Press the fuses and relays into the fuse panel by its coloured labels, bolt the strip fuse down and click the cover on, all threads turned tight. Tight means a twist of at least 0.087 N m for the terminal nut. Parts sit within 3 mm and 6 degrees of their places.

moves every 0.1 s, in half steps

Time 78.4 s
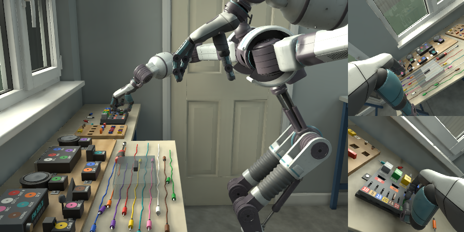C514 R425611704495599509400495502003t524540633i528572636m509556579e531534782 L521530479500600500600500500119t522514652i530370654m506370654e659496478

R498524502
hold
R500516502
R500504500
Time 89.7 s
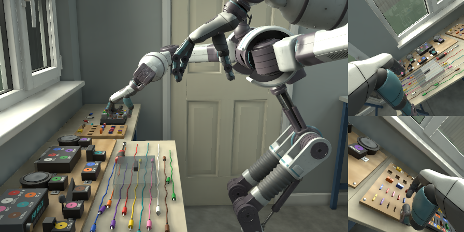C514 R433604640495599509400495502009t524537634i526579636m509554593e494536749 L521530480501600500600499500119t522514652i530370654m506370654e659496478

R514504405e451510425
R510516434e467514446
R506524468e486516473
R502520492
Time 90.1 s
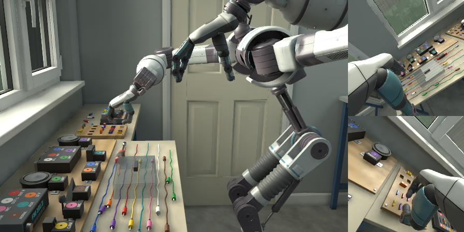C514 R435607628495599510400495502009t524537634i526579636m509554593e486539736 L521530479501600500600499500119t522514652i530370654m506370654e659496478

hold
R500502502
hold
R500504500
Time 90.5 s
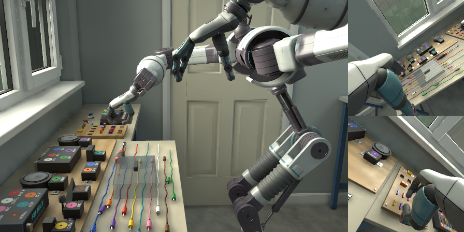C514 R435608629495599509400495502009t524537634i526579636m509554593e486539736 L521530479500600500600500500119t522514652i530370654m506370654e659496478

R500516500
R500530502
R500536502
R500532500
